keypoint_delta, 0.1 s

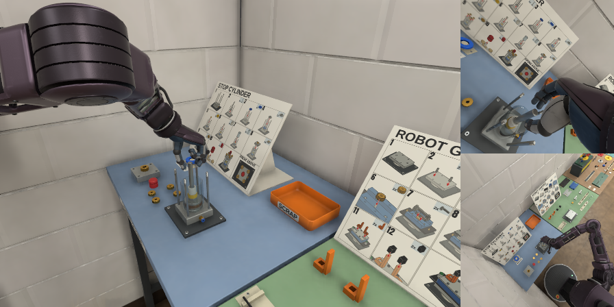R -100 316 598, 0 100 0, 84 0 54, 26, tips 13 20 104, 20 59 105, 6 59 105, -8 34 56, -18 33 50. Base. Camera 1328, 0 44 90, 100 1 0

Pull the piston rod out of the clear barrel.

R500500500507500505493500495t500505500i500496500m500495500r500500500l500500500 B500500500
